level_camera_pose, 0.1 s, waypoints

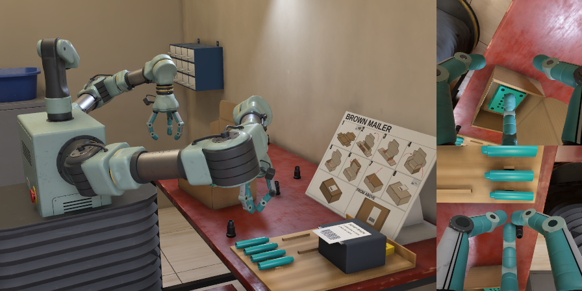R 76 489 1196, 0 100 0, -99 0 14, 7, tips 0 -12 145, 9 6 144, -10 6 144. L -193 434 1750, 0 100 0, 10 0 100, 67, tips 0 41 144, 36 -20 144, -36 -20 144. Base. Camera 604, -1 26 96, 100 3 0
R519622549500600500401500514007t500500500i500500500m500500500 L452608687500600500510500600067t500500500i500500500m500500500 B500500500

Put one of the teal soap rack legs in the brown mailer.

R519623549500600500401500515007t500499501i501500501m499500501 L452609688500600500511500599066t500499499 B500499500
